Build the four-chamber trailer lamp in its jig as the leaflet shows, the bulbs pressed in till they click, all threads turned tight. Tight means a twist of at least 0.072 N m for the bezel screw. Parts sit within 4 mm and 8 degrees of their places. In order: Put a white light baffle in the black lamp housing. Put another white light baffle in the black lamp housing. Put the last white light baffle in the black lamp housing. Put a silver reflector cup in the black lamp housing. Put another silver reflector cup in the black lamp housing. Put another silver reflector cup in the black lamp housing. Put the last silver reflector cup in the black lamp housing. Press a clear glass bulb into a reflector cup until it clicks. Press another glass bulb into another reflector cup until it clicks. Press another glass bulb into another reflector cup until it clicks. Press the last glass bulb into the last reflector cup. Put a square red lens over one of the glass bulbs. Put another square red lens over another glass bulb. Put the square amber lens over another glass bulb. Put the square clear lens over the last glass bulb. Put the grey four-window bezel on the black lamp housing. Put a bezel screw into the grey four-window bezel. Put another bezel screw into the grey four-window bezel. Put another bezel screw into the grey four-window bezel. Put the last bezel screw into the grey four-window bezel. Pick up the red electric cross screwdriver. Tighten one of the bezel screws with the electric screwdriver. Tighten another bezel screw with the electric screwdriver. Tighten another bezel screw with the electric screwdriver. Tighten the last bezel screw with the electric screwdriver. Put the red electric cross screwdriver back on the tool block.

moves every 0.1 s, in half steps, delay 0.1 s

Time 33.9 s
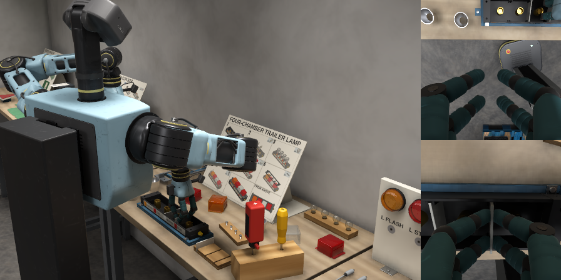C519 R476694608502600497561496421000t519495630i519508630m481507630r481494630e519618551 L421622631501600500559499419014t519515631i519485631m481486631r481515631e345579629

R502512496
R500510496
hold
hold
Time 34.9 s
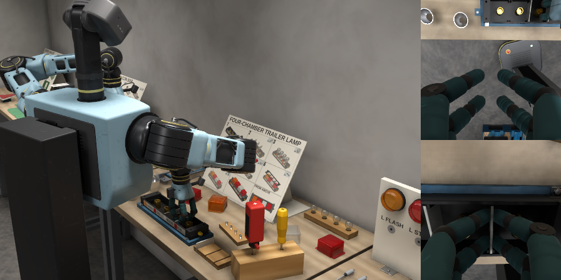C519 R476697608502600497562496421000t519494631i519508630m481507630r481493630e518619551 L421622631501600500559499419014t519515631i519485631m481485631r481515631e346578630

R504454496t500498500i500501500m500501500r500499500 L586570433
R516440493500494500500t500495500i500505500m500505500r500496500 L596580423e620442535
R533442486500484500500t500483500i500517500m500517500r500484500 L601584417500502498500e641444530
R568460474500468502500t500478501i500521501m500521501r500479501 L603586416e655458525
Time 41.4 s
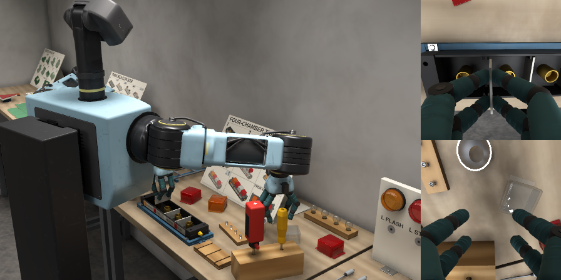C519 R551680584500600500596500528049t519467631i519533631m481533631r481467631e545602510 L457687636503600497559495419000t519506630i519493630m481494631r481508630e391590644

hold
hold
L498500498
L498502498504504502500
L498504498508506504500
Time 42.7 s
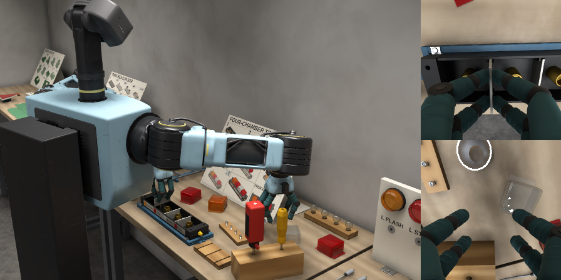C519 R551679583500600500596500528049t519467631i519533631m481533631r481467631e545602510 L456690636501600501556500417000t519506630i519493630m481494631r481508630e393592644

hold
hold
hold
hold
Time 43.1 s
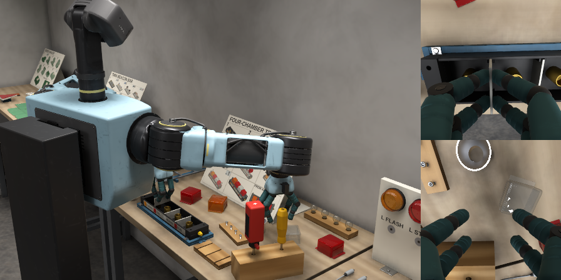C519 R551680584500600500596500528049t519467631i519533631m481533631r481467631e545602510 L456689636501600501556500417000t519506630i519493630m481494631r481508630e392592644

hold
L498498496500500502500
hold
L498502496500498502500
L498508498
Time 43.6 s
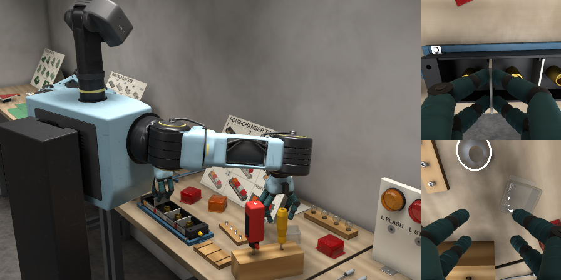C519 R551680583500600500596500528049t519467631i519533631m481533631r481467631e545602510 L456689636500600501556500417000t519506630i519493630m481494631r481508630e393592644

L496512498
L496516498
L498498500
hold
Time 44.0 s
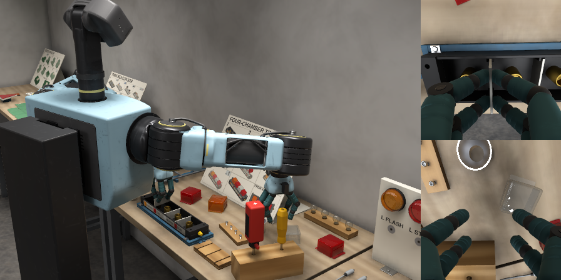C519 R551679583500600500596500528049t519467631i519533631m481533631r481467631e545602510 L456690636500600501557501418000t519506630i519493630m481494631r481508630e393592644

hold
hold
hold
hold
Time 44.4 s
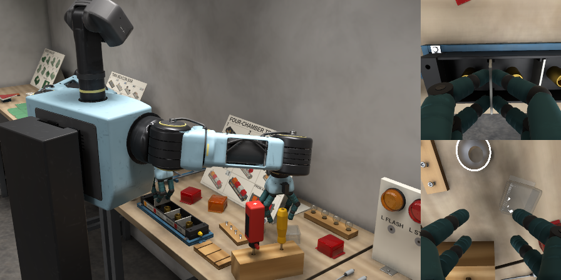C519 R551680584500600500596500528049t519467631i519533631m481533631r481467631e545602510 L456690636500600500557501418000t519506630i519493630m481494631r481508630e393592644

hold
L498498498500502500500
hold
L498502498
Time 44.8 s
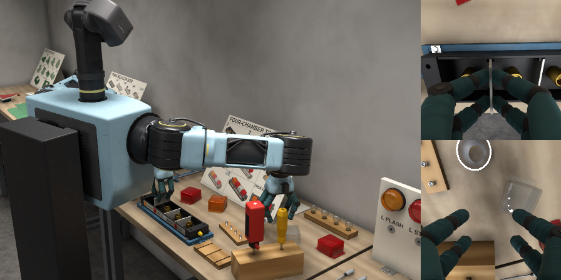C519 R551680583500600500596500528049t519467631i519533631m481533631r481467631e545602510 L456689636500600500557501418000t519506630i519493630m481494631r481508630e393592644

L498508498
L498512498
L498514498
L498514500
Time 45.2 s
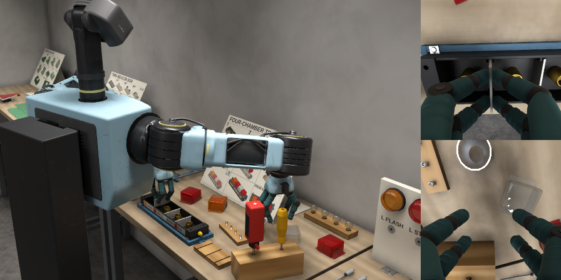C519 R551680583500600500596500528049t519467631i519533631m481533631r481467631e545602510 L456690636500600500556501417000t519506630i519493630m481494631r481508630e393592644

L498514500
L498514498
Re500502506 L498514498e502518500
L498514498e496524500
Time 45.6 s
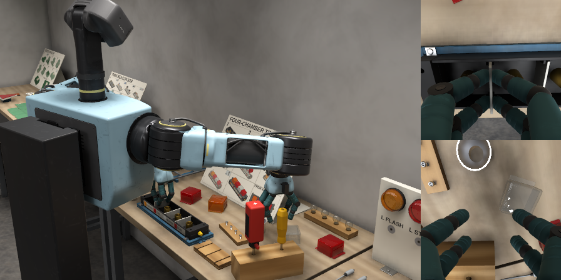C519 R551680583500600500596500528049t519467631i519533631m481533631r481467631e545602510 L456693636500600500556501417000t519506630i519493630m481494631r481508630e394594644

L498514500e496526500
L498514500
L498512498
L498508498
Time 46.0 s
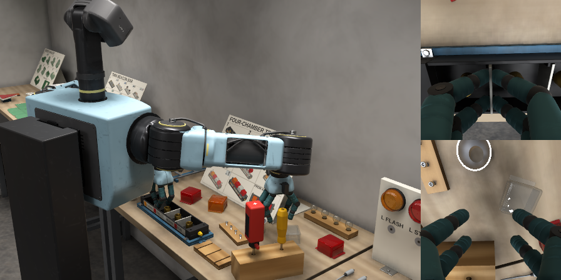C519 R551680584500600500596500528049t519467631i519533631m481533631r481467631e545602510 L456695636500600500556501417000t519506630i519493630m481494631r481508630e393597644

hold
hold
hold
R485504521500488500500 Lt500489495i500519490m500521488r500480489
R471508546500476500500 L498500498t500495498i500509497m500510496r500490496
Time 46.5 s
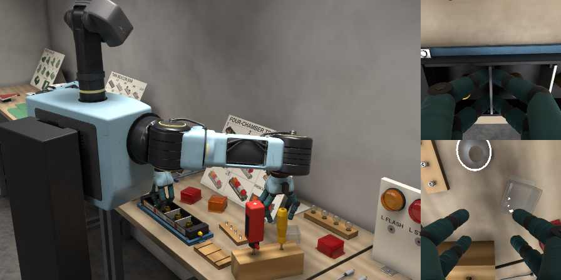C519 R551680583500600500596500528049t519467631i519533631m481533631r481467631e545602510 L456696636500600500556501417000t519506630i519493630m481494631r481508630e394598644

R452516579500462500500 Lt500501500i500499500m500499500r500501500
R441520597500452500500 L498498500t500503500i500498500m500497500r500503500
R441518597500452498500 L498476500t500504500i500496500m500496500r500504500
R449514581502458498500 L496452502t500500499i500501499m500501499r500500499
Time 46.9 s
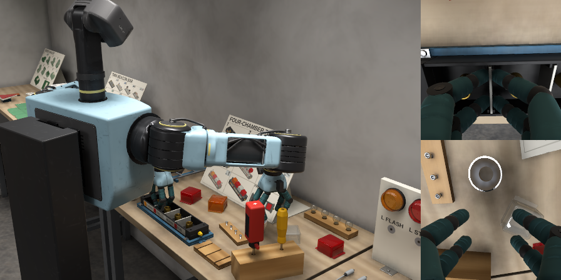C519 R546681591499600500592501540049t519467631i519533631m481533631r481467631e543604519 L456696636500600501556501417000t519508630i519491630m481492631r481509631e394598644

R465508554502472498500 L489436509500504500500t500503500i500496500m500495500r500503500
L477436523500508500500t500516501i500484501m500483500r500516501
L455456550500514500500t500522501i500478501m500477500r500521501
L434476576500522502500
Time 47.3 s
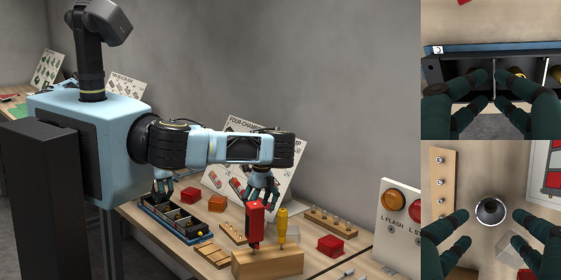C519 R539684604500600500581500559049t519467631i519533631m481533631r481467631e539606530 L455689637500600501555500417013t519514630i519486631m481486631r481515631e390594644

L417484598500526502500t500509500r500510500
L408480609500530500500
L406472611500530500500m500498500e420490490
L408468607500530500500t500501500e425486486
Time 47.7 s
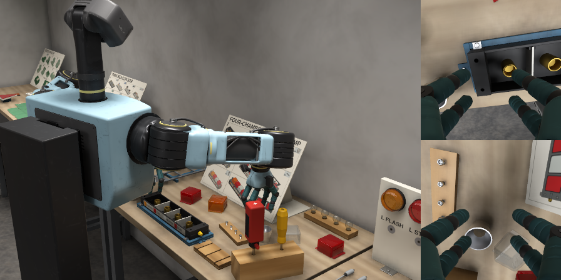C519 R539684604500600500581500559049t519467631i519533631m481533631r481467631e538606530 L444685650500600500544500410047t519532631i519468631m481468631r481531631e377592644

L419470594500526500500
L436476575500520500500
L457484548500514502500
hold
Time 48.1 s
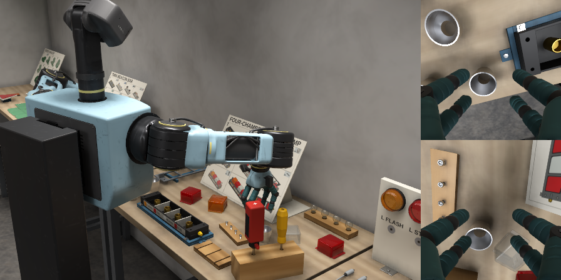C519 R538684604500600500581500559049t519467631i519533631m481533631r481467631e538606530 L431680666501600500531500405048t519532631i519468631m481468631r481532631e366591642

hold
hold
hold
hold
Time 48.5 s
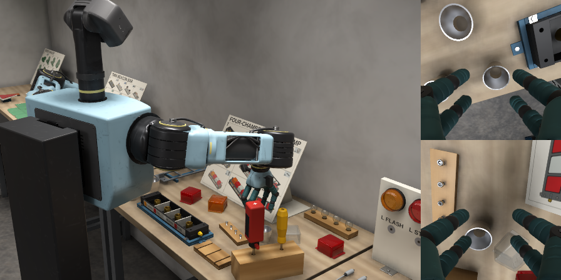C519 R538684604500600500581500559049t519467631i519533631m481533631r481467631e538606530 L428679669500600500528500404048t519533631i519468631m481468631r481532631e365591641

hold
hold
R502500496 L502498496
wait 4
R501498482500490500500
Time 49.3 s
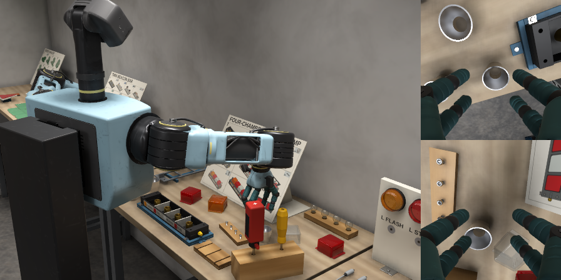C519 R539684604500600500581500559049t519467631i519533631m481533631r481467631e539606530 L428679669499600500528500404048t519533631i519468631m481468631r481532631e365591641

R504498466500476500500
R509498444500462500500
R512500433500452500500
R512500433500452500500
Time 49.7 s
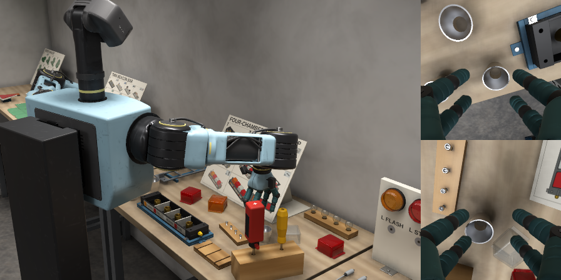C519 R540684599500600500573500569049t519467631i519533631m481533631r481467631e540606526 L428680669499600500528500404048t519533631i519468631m481468631r481532631e365591641

R509500442500458502500
R504498462500472502500
hold
hold
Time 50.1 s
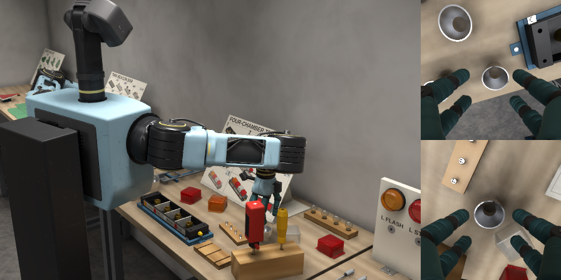C519 R541684591500600501557500582049t519467631i519533631m481533631r481467631e543605518 L428679669499600500528500404048t519533631i519468631m481468631r481532631e365591641

hold
hold
R500524498
R500548498
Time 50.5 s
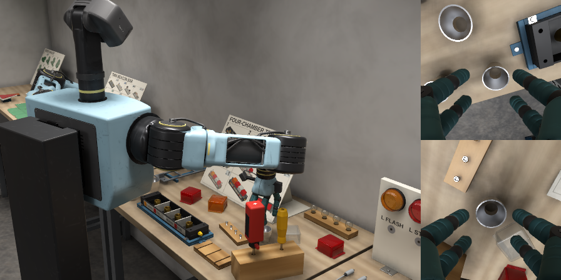C519 R541684590500600500555500583049t519467631i519533631m481533631r481467631e543605517 L428679669499600500528500404048t519533631i519468631m481468631r481532631e365591641

R498568498
R498568498t500505500i500495500m500495500r500505500
R498552498500500498500
R500530498t500505500m500495500r500505500
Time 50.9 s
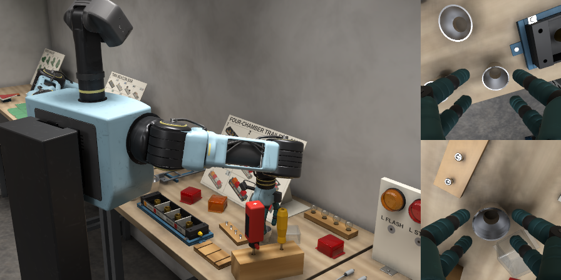C519 R541693591499600500556500583045t519470631i519531631m481531631r481469631e542608519 L428679669499600500528500404048t519533631i519468631m481468631r481532631e365591641

Rt500505500i500496500m500495500r500505500
Rt500505500i500496500m500495500r500505500
Rt500505500i500496500m500495500r500505500
Rt500499500i500501500m500501500r500505500
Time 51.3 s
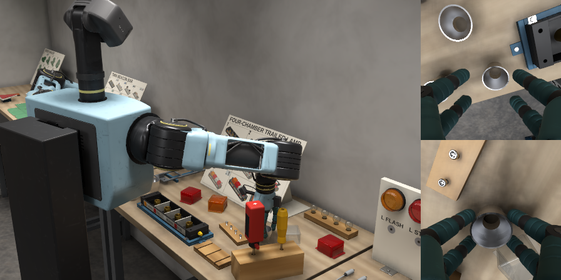C519 R541696590500600500556500583036t519475631i519527631m481526631r481475631e541610520 L428679669499600500528500404048t519533631i519468631m481468631r481532631e365591641

Rt500503499i500496499m500495499r500503499
Rt500507498i500489498m500488497r500509498
R498496498t500509498i500487497m500486496r500510497
R494476498r500511497
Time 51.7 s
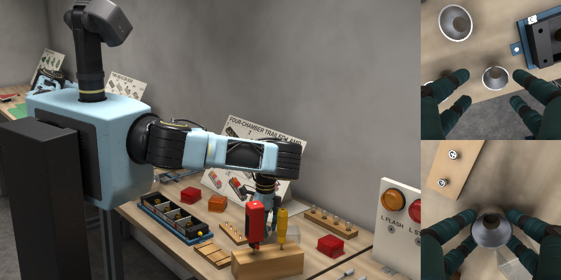C519 R541696591500600500556500583033t519476631i519525631m481525631r481476631e541610520 L428679669499600500528500404048t519533631i519468631m481468631r481532631e365591641

R486450499500502500500
R458430506500508500500r500511497
R425422512500514500500i500489497m500488497
R393434518500518500500t499509497i500487496m500486496r500513496e499472522
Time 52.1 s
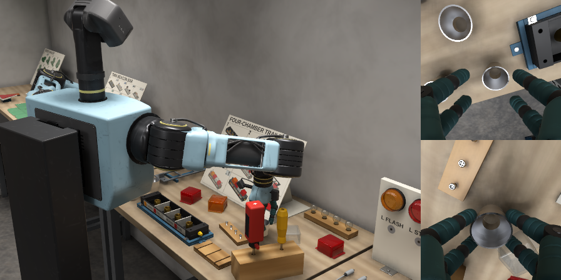C519 R538689591500600500557500582032t519476631i519525631m481525631r481476631e542608519 L428679669499600500528500404048t519533631i519468631m481468631r481532631e365591641

R373452523500520502500t499510497i500485496m500484495r500515495
R362470524500522502500t500511497
R356482526498524502500
R354490526500524500500
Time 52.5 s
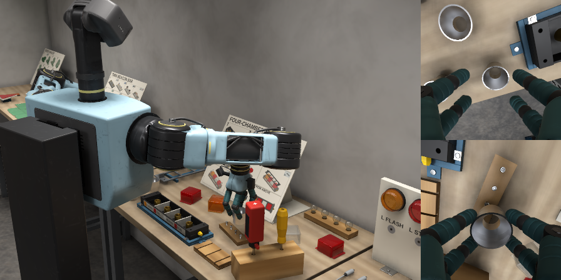C519 R522682594500600500565500576032t519477631i519524631m481525631r481477630e542605523 L428679669499600500528500404048t519533631i519468631m481468631r481532631e365591641

R352494526500524500500
R354502524500524502500
R358508524500524502500
R379518519500520502500
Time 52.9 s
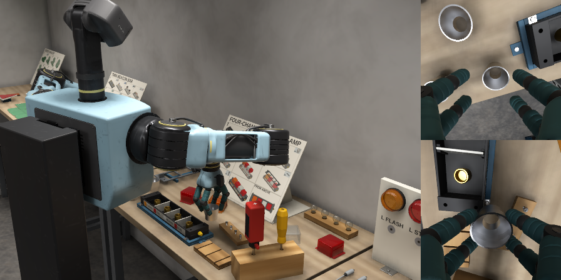C519 R499681598501600500574500567031t519477631i519524631m481525631r481477630e536606534 L428679669499600500528500404048t519533631i519468631m481468631r481532631e365591641

R403522515500516502500
R439518509502510500500
hold
hold
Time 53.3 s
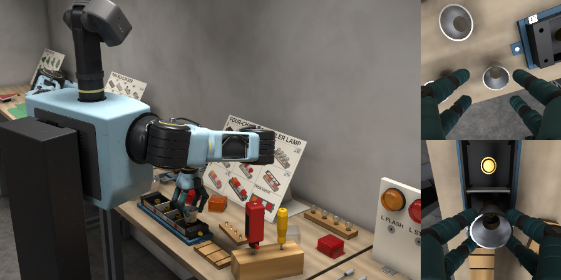C519 R482684602500600499580500560031t519477631i519524631m481525631r481477630e529610543 L428680669499600500528500404048t519533631i519468631m481468631r481532631e365591641

hold
hold
hold
R500516496
R502534496502500500500
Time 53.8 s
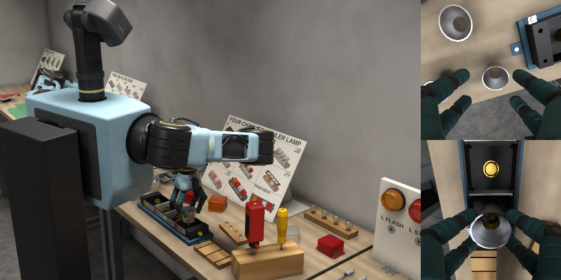C519 R481684602500600500581500559031t519477631i519524631m481525631r481477630e528610544 L428679669499600500528500404048t519533631i519468631m481468631r481532631e365591641

R502548496
R500552496t499507498i500488497m500487497r500511497
R500540496t500502499i500496499m500496499r500504499
Rt500499500i500501500m500501500r500499500
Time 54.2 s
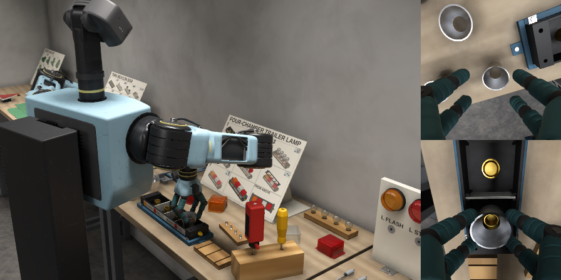C519 R481690602500600500581500559031t519477631i519525631m481525631r481477630e528613544 L428679669499600500528500404048t519533631i519468631m481468631r481532631e365591641

Rt500497500i500503500m500503500r500497500
R500502498t500497500i500503500m500503500r500497500
hold
hold
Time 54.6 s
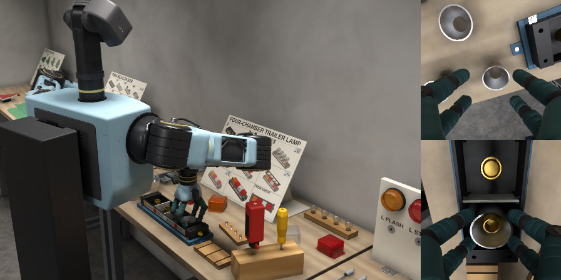C519 R481693601500600501581500559037t519474631i519527631m481527631r481475631e527615544 L428679669499600500528500404048t519533631i519468631m481468631r481532631e365591641

Rm500502500r500498500
Ri500502500
R500496498t500498500 L498498500
R500478496m500503500r500498500 L487502513500504500500
R502458496500502500500t499502501i500496501m500497501r500502501 L472504533500508500500
R515446489500506500500t499503500i500494500m500494500r500505500 L453510555500512500500
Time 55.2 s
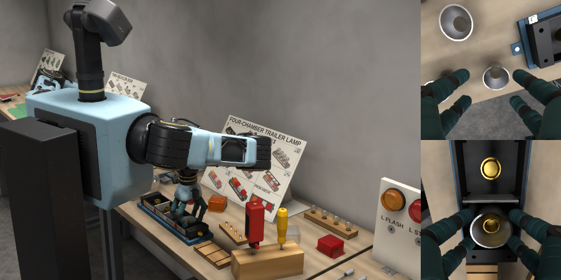C519 R481693602500600501581499559040t519473630i519529631m481529631r481473630e527614544 L428680670499600500527500404048t519533631i519468631m481468631r481532631e365591641

R533448480500510500500t499507498i500488497m500487497r500512497 L436512575502516498500
R564464463500520500500t500502500i500498500m500497500r500502500 L427516584502518498500
R591482451500528500500t500505499i500493498m500493498r500506498 L425516586502520500500
R609488440498536500500t500499501i500503501m500503501r500496501 L434512574502518500500
